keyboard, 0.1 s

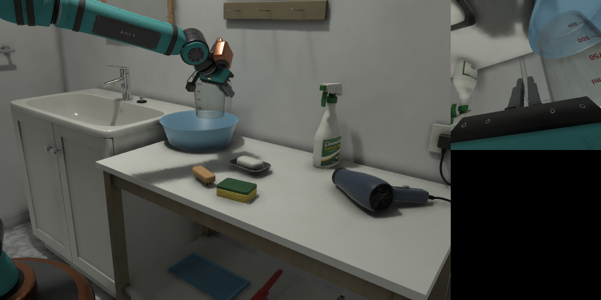R 13 240 1280, 48 70 53, -72 -3 70, 9. Camera 1199, 0 33 95, 100 0 0

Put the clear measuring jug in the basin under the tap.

> a21 w12 q1 x9
